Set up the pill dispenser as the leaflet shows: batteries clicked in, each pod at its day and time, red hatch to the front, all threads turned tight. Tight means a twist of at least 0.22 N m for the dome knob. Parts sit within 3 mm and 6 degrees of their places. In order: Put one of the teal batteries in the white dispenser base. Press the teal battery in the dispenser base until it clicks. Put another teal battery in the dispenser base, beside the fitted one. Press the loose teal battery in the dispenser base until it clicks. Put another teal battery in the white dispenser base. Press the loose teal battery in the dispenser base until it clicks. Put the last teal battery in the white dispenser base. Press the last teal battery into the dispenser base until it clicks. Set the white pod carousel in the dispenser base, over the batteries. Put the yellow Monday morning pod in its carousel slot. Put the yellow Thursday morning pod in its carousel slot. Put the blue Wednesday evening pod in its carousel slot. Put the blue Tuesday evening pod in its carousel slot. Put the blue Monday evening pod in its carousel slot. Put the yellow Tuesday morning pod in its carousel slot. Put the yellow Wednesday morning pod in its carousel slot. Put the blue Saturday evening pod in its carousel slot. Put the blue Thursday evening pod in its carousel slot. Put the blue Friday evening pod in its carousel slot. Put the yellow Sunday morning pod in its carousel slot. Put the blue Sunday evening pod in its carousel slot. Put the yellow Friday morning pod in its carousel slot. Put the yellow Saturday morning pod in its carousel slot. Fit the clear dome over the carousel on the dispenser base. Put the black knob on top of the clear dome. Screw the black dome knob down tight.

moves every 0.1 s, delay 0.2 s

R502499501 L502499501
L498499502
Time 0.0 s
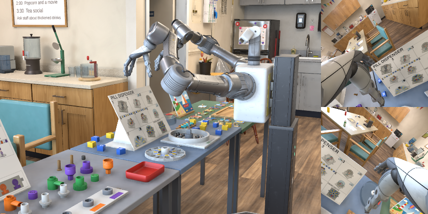C511 R507562823500600500409500541104t509490633i525612635m507613635r489613631e575530886 L473559734500600500591500459104t509510633i525388635m506387635r489387631e515555650

L492499503500499500500
L481500506500498501500
L470501510500497501500
L460504513500497500500
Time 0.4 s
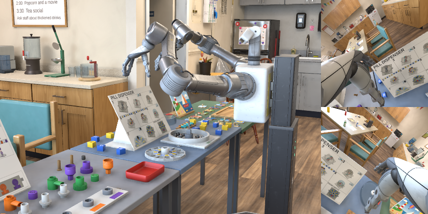C511 R508562823500600500409500541104t509490633i525612635m507613635r489613631e575530886 L468559735500600500592500460104t509510633i525388635m506387635r489387631e513556653

L453507515500496500500
L448511516500495501500
L446515517500495502500
L446519517500495502500
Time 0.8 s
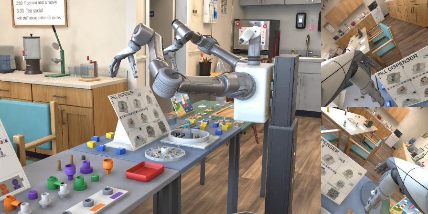C511 R507562823500600500409500541104t509490633i525612635m507613635r489613631e575530886 L452562740502600500593499464104t509510633i525388635m506387635r489387631e506559661

L446522517500495502500
L451522516499495502500
L458522514499496502500
R502499500 L468518510500497502500
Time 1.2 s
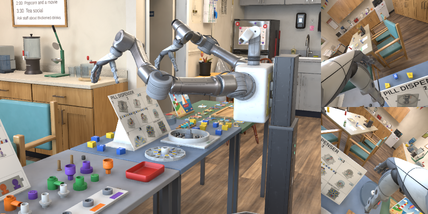C511 R507562823500600500409500541104t509490633i525612635m507613635r489613631e575530886 L426571748502600500596498472104t509510633i525388635m506387635r489387631e497565680

L479513507
L489506503
L497502502500499502500
hold
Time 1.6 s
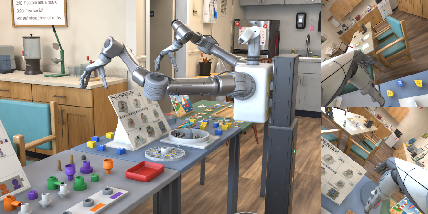C511 R507562823500600500409500541104t509490633i525612635m507613635r489613631e575530885 L415577751501600500597499474104t509510633i525388635m506387635r489387631e494567687

hold
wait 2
L501498500
L502497500
hold
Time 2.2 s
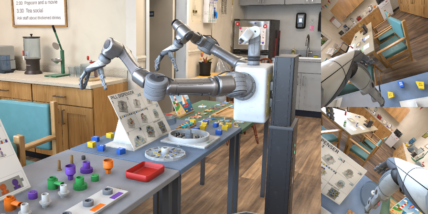C511 R507562823500600500409500541104t509490633i525612635m507613635r489613631e575530885 L415578751500600500597500475104t509510633i525388635m506387635r489387631e494567687

hold
hold
R501498501 L502497501
R501494501e499497500 L502493501e500493502
R502488500e499491500 L502488500e500487501
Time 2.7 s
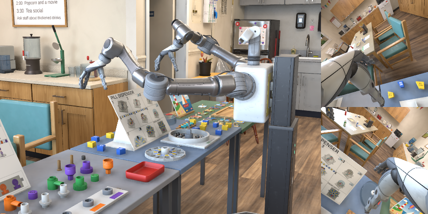C511 R507562823500600500409500541104t509490633i525612635m507613635r489613631e575530885 L415577751500600500597500475104t509510633i525388635m506387635r489387631e494567687

R502483500e499485500 L502482500e499483502
R502478500e499482500 L502477501e499481504
R502474501e499479499 L502473501e498478505
R502475501e499479499 L502474501e499478505
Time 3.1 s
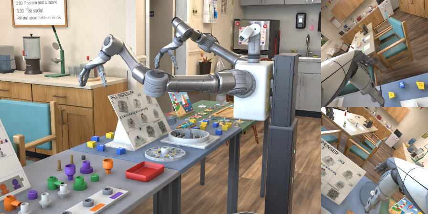C511 R507558823500600500409500541104t509490633i525612635m507613635r489613631e575526885 L415573751500600500597500475104t509510633i525388635m506387635r489387631e494562686

R501478500e499481500 L502477501e499479504
R501479500e499482500 L502479500e499481503
R502480500e499482500 L501480500e499482503
R502479501e499482500 L502479500e499481504
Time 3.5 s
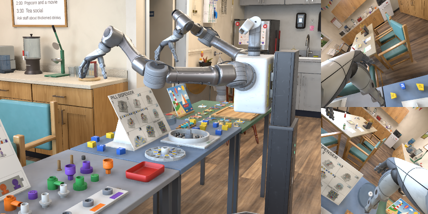C511 R507547823500600500409500541104t509490633i525612635m507613635r489613631e575516885 L415563751500600500597500475104t509510633i525388635m506387635r489387631e494553687

R502480501e499482501 L502479501e499481503
R502479501e499481500 L502478501e499479503
R502478500e499481500 L502477501e499479504
R502479500e499482500 L502478500e499480504
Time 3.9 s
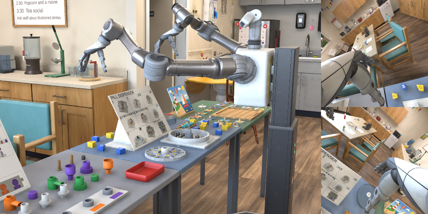C511 R507538823500600500409500541104t509490633i525612635m507613635r489613631e575505885 L415553751500600500597500475104t509510633i525388635m506387635r489387631e494542687

R502480500e499483500 L502480500e499482504
R501481501e499484500 L502481500e499483504
R501482501e499484500 L502481501e499483504
R502482500e498484501 L501481501e499482504
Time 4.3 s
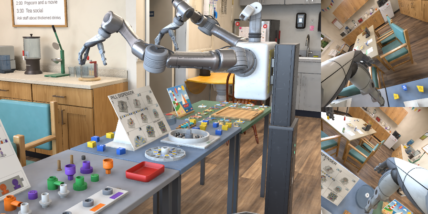C511 R507529823500600500409500541104t509490633i525612635m507613635r489613631e575497885 L415545751500600500597500475104t509510633i525388635m506387635r489387631e494534687

R502478500e499481500 L502478501e499480504
R502478501e499481500 L502478500e499480504
R502480501e499482501 L502479500e499481503
R502479500e499481500 L502478501e499479504
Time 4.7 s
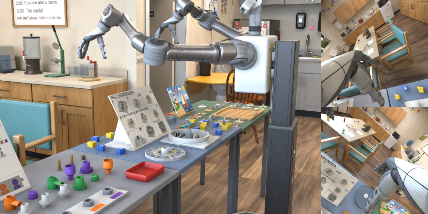C511 R507522823500600500409500541104t509490633i525612635m507613635r489613631e575491885 L415537751500600500597500475104t509510633i525388635m506387635r489387631e494527687

R502479500e499482500 L502478501e499480504
R502482501e498484501 L502481500e499482503
R502487501e498486502 L502486500e499485502
R502492501 L502492501e499492503
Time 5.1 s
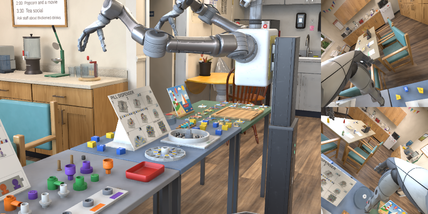C511 R507513823500600500409500541104t509490633i525612635m507613635r489613631e575482885 L415529751500600500597500475104t509510633i525388635m506387635r489387631e494518687

Le499499503
R501499501
hold
hold
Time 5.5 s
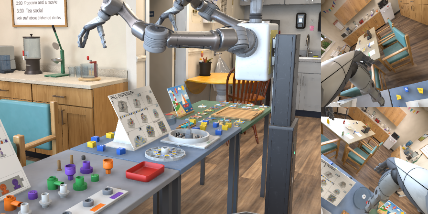C511 R507510823500600500409500541104t509490633i525612635m507613635r489613631e575478886 L415526751500600500597500475104t509510633i525388635m506387635r489387631e494515686

hold
B498502500
B492509498
L502498499 B483520496
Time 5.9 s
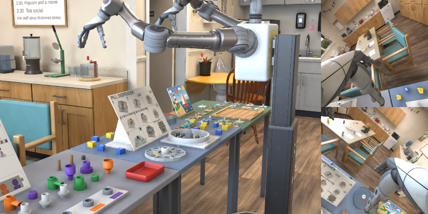C511 R507510823500600500409500541104t509490633i525612635m507613635r489613631e575478885 L415525751500600500597500475104t509510633i525388635m506387635r489387631e494514686

B473530494
B466538493
B462543492
B460546492
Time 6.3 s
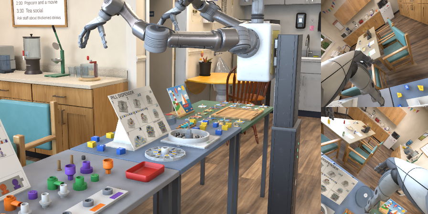C511 R511510817500600499409501542104t509490633i525612635m507613635r489613631e579478876 L417525746500600499597500474104t509510633i525388635m506387635r489387631e497514678

B460544492
B464540492
B471533494
B479524496
